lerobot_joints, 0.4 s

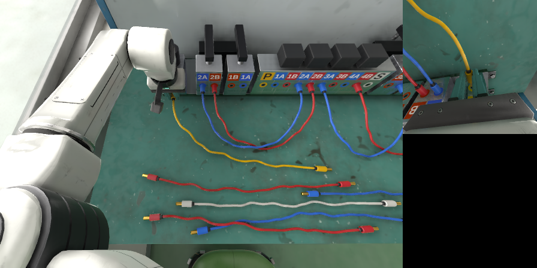R joints -75 79 99 78 -80 -65 -5, 833 286 86, 24 0 -97, -1 100 0, 15. Torso joints 587. Base. Head 0 67. Camera 500 195 542, 39 0 -92, 0 -100 0
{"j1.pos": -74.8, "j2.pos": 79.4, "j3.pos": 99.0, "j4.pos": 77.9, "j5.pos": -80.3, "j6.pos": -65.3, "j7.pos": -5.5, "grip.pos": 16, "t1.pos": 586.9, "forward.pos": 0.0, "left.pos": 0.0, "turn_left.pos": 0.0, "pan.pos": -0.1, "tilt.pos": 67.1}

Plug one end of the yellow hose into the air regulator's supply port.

{"j1.pos": -74.2, "j2.pos": 79.0, "j3.pos": 99.0, "j4.pos": 77.0, "j5.pos": -80.1, "j6.pos": -65.0, "j7.pos": -4.6, "grip.pos": 0, "t1.pos": 587.0, "forward.pos": 0.0, "left.pos": 0.1, "turn_left.pos": 0.0, "pan.pos": -0.1, "tilt.pos": 67.1}
